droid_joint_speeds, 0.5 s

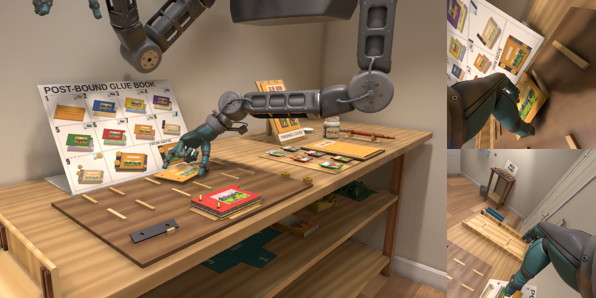R joints 33 23 -14 126 23 -114 26, 506 -214 432, 0 0 -100, 100 0 0, 96, tips 15 -12 123, 21 106 124, 4 106 125, -13 107 122. L joints -8 6 -67 95 -30 -47 -14, 247 -141 27, 53 16 -83, -18 98 7, 66, tips 16 -3 125, 21 -42 64, 4 -125 121, -10 -41 66. Torso joints 593. Base. Camera 883 596 333, -71 -67 -24, -69 73 0

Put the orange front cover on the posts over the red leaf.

[0.00, 0.00, 0.00, 0.00, 0.00, 0.00, 0.00, 0.00, 0.000, 0.000, 0.000, 0.000, 0.000, 0.000, 0.000, 0.000, 0.000, 0.000, 0.000, 0.000, 0.00, -0.01, 0.00, -0.03, -0.01, 0.03, 0.02, 0.37, 0.001, -0.011, -0.001, 0.000, 0.000, 0.000, 0.000, 0.013, 0.005, 0.000, 0.000, 0.000, 0.000, 0.000, 0.000, 0.000]
